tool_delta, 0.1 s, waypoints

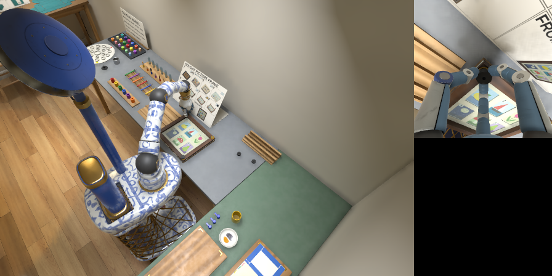R -143 1313 1182, -1 100 0, 81 1 -59, 20, tips 0 -16 145, 17 8 145, -15 10 146. Base. Camera 2186, 0 81 59, 100 0 0

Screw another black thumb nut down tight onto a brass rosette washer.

R500500500500500500495t501519490i469491481m524481481 B499500500
